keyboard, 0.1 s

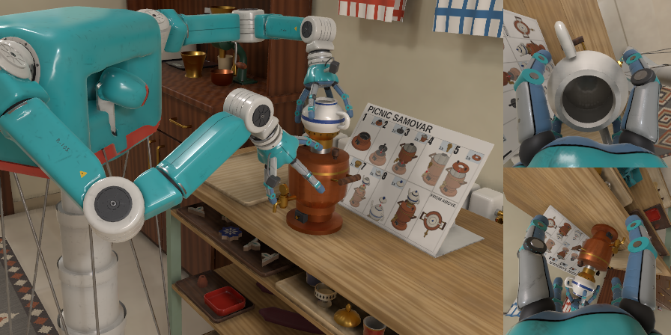R 106 427 1074, 48 74 48, -61 -11 78, 126, tips 0 -73 123, 72 0 123, 0 72 123, -72 0 123. L 192 383 1350, 9 93 -36, -52 -27 -81, 124, tips 0 69 123, 69 0 123, 0 -69 123, -69 0 124. Base. Camera 675, 1 36 93, 100 -4 0

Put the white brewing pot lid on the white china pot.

L> a1 r10 w1 x1
